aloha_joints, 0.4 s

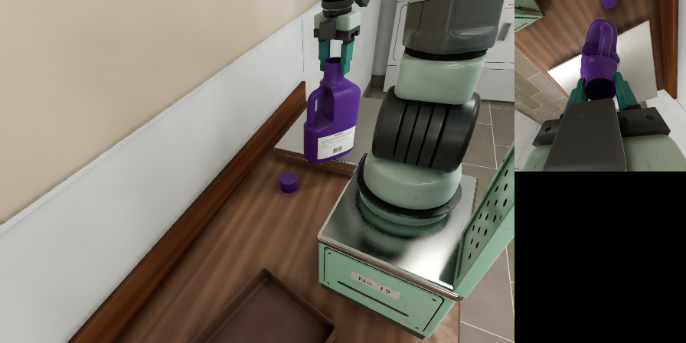R joints 88 6 43 122 -5 53 -121, 238 -289 356, 1 -1 -100, 98 -19 1, 49. Camera -21 380 629, 50 -58 -64, -82 -55 -15
[1.532, 0.109, 0.750, 2.125, -0.093, 0.931, -2.114, 0.52]

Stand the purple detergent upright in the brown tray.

[1.381, -0.002, 0.845, 2.203, 0.005, 0.943, -2.000, 0.42]
